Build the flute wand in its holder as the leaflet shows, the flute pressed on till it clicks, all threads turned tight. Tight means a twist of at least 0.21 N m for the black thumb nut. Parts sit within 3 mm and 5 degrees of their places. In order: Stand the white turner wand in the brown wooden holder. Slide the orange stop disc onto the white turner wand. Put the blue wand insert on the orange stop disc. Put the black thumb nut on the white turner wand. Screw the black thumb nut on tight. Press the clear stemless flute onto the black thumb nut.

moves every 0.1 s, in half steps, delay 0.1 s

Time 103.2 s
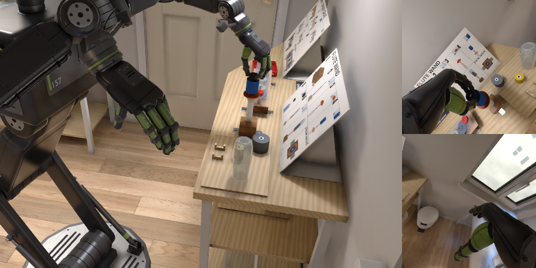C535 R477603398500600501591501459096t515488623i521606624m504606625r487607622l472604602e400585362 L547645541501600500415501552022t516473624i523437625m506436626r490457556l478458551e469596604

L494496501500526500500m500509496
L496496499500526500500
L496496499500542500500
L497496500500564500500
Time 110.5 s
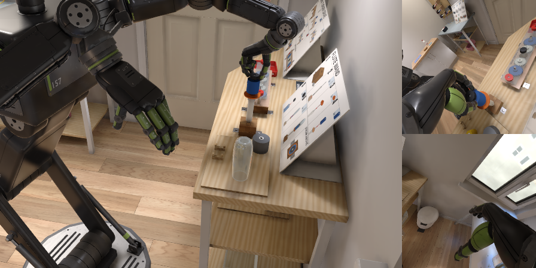C535 R477603398500600501591500459096t515488623i521606624m504606625r487607622l472604602e400585362 L548645542500600499578499437025t515476625i524438626m506433625r490460566l478461559e501584557

Lt503469489i498512495m499514494r500500497l501500497
Lt503473491m499513495
L497496500501502498500t502475492r500500497l501500497
L497496500501524498500r500500497
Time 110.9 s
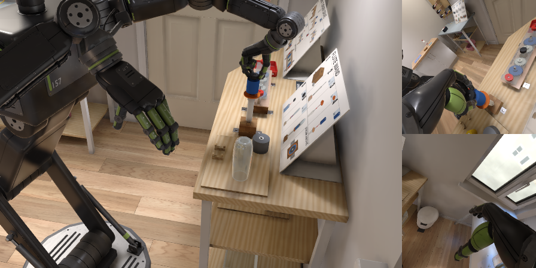C535 R477603398500600501591501459096t515488623i521606624m504606625r487607622l472604602e400585362 L548645542500600499578499437021t515472624i524438625m506435625r490460563l479461556e501585557

L498496499500554500500l500500498
L497494497500586500500t502475491r500500497l500500498e487472525
L498494499500606500500
L498494499500618500500t502473491i497513496m500513495r499499497l500499498
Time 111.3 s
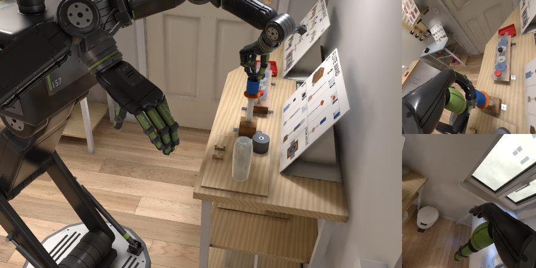C535 R477603398500600501591501459096t515488623i521606624m504606625r487607622l472604602e400585362 L548645541500600499540499408021t516472624i524438625m506435625r491460560l479461554e499581560

L496496499501620498500t502470489i497515495m500515494e466482567
L494496498500618500500t503467486i497517494m500517493e460504581
L495498496500620500500t503465485i497518493m500517492r500499499l500499499e453536596
L497496497500620500500
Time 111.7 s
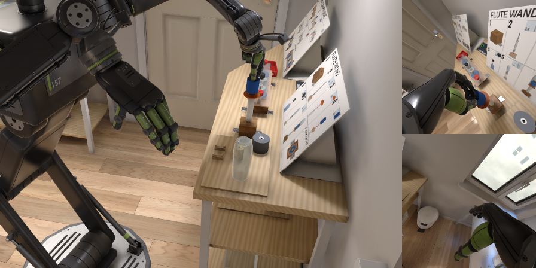C535 R477603398500600501591501459096t515488623i521606624m504606625r487607622l472604602e400585362 L548645541500600499445500417020t516472624i524438625m506435625r490459557l479459552e489581581

L494496498500620500500r500499499l500499499e436556595
L494496498500614500500
L496498502498610499500
L496496502498602499500r500499499
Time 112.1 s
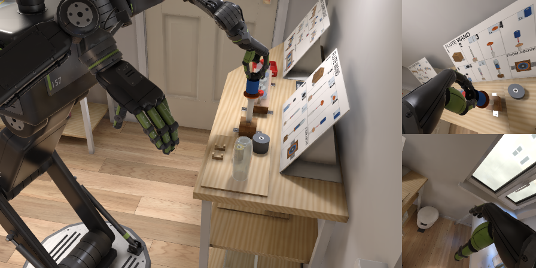C535 R477603398500600501591500459096t515488623i521606624m504606625r487607622l472604602e400585362 L547645541500600500403500478021t516472624i524438625m506435625r490458556l478459551e479589595

L496496502498592499500
L497496500497586500500
L497498500499582502500
L496498502500580500500
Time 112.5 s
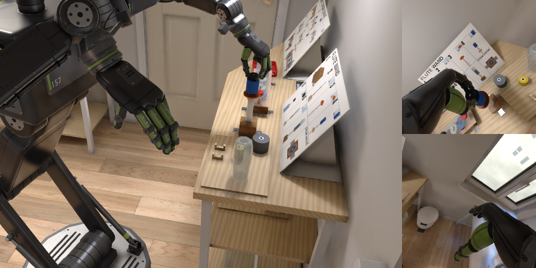C535 R477603398500600501591500459096t515488623i521606624m504606625r487607622l472604602e400585362 L547645541501600500414500551021t516472624i524438625m506435625r490457556l478458551e469596603

L496498502498580499500
L497498503497580500500e524484481
L499496502500580500500
L499494502501580498500
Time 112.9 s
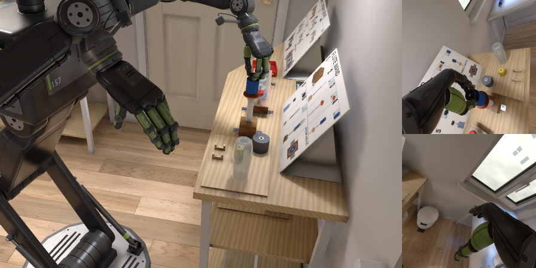C535 R477603398500600501591500459096t515488623i521606624m504606625r487607622l472604602e400585362 L547645541501600500450501587021t516472624i524438625m506435625r490457556l478458551e471595602

L497496500500582500500
L497496500500582500500t501469487i497516494m499516493
L497496500500580500500t501470488
L497496500500580500500t501469487e556488432
